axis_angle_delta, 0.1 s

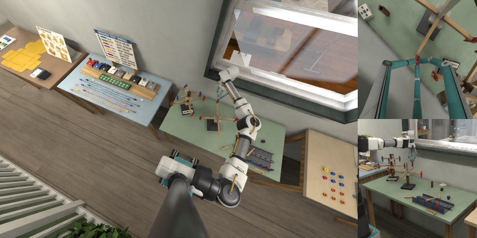R 716 -86 259, -4 -4 -100, -34 94 -3, 8, tips 0 -9 199, 9 6 199, -10 5 199. Base. Camera 40 17 1178, 35 15 -92, 39 -92 0

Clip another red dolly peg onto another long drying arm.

position: -0.1 -0.1 -0.1; rotation: 0.67 0.30 -0.68 0.7; gripper: 0.0; thumb: 0.0 1.0 -0.3; index: -1.3 -0.6 -0.6; middle: 1.2 -0.8 -0.5
base: 0.0 0.0 0.0
